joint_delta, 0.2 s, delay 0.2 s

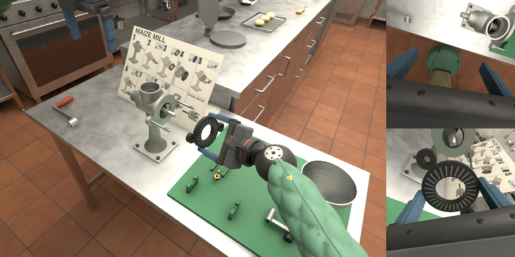R joints 91 76 -94 117 -24 34 -130, 706 -266 162, 28 93 -25, 59 5 81, 92. L joints 102 30 -66 106 -70 115 -97, 641 37 377, 0 0 -100, 0 -100 0, 110. Torso joints 499. Base. Camera 267 -444 620, 65 33 -69, 49 -87 4

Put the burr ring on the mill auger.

R394479602488658556247490
